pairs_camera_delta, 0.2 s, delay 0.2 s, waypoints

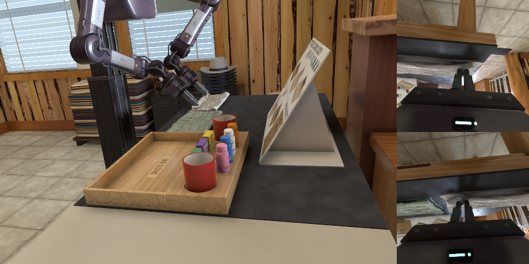R -16 -125 1316, 75 66 4, 26 -34 90, 7. L 31 -189 1484, 75 66 4, 26 -35 90, 5. Base. Camera 341, -9 -94 -33

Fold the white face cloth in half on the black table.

R: position x=+0 y=-1 z=+0 rotation rx=+0.0 ry=+0.0 rz=+0.0 grip=+45 | L: position x=-1 y=-1 z=+1 rotation rx=+0.0 ry=+0.0 rz=-0.1 grip=+48 | base forward=+0 left=+0 turn_left=+0.0
